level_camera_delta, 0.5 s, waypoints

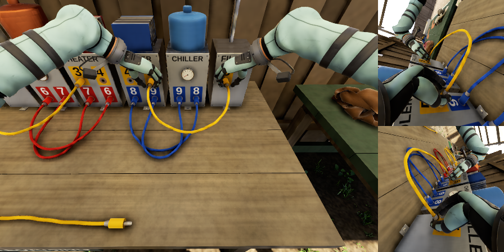R 120 267 445, -4 92 38, -99 -7 8, 22, tips 13 22 104, 18 57 106, 4 57 105. L -123 269 441, 7 94 34, -100 7 4, 22, tips 13 -22 104, 17 -57 105, 4 -57 105. Base. Head 0 27. Camera 388, 0 72 70, 100 0 0

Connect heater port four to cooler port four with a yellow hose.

R494458459505507500499t500500500i500500500m500500500 L464457460502486500499t500500500i500499500m500499500 B500500500 E500500
